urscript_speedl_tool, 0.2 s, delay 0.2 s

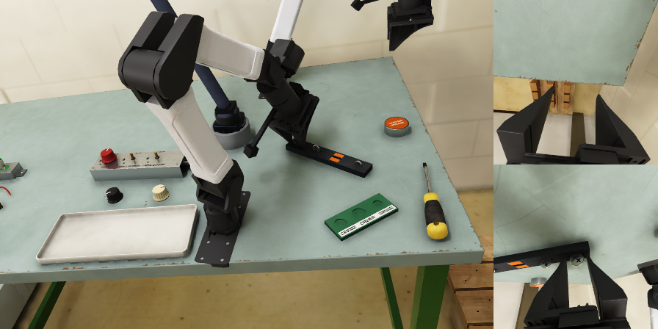R 21 569 806, 33 86 40, -76 0 65, 35. L 315 484 1091, 2 100 -2, 20 1 98, 75. Camera 598, -10 61 79, 99 17 0

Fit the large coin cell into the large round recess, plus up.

speedl(in_tool([0.000, 0.000, 0.000, 0.00, 0.00, 0.01]), a=5) # right
rq_move(160) # right
speedl(in_tool([0.000, 0.000, 0.000, 0.00, 0.00, 0.00]), a=5) # left
rq_move(0) # left
